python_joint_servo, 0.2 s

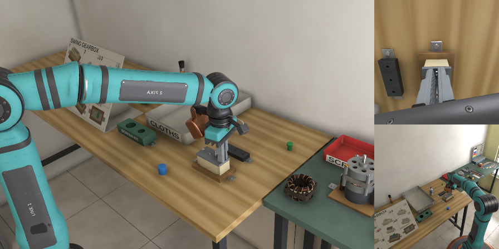R joints 24 -5 112 0 73 -125, 549 -214 70, 0 1 -100, -98 -20 0, 7. Camera -139 -850 762, 57 64 -52, 71 -70 -9
arm.servo_j([0.414, -0.085, 1.960, 0.005, 1.268, -2.188])
arm.gripper.move(0.007)

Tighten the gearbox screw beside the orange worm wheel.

arm.servo_j([0.411, -0.086, 1.962, -0.002, 1.263, -1.562])
arm.gripper.move(0.000)
